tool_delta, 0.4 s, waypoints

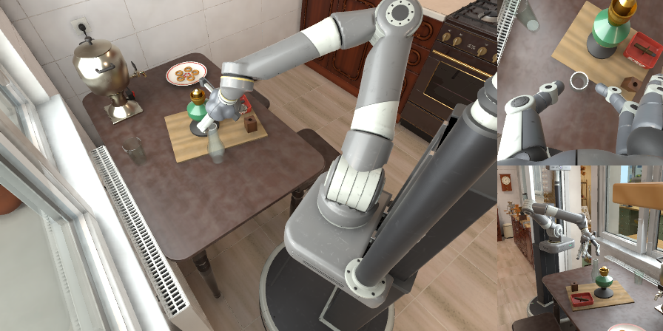R -154 689 753, -37 86 33, 66 -1 75, 57, tips 0 -42 176, 30 122 159, 0 39 178, -30 124 157. Base. Camera 1656, -4 78 63, 100 5 0

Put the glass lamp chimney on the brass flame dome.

R490499543500500500485t500508500i500503497m500492500r500500500 B500500500
